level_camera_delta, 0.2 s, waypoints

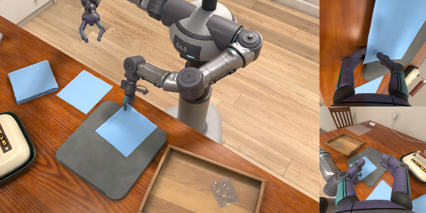R -221 697 742, 12 34 -93, -98 -13 -17, 26, tips 0 -19 96, 8 18 97, -8 18 97. L -137 986 677, -22 85 -48, -36 -53 -77, 15, tips 0 12 96, 8 -12 97, -8 -17 97. Camera 1011, -1 82 57, 100 1 0

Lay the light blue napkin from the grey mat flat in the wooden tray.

R501500500500500500501i500500500m500500500 L501499502500500500493t500495500i500505500m500500501
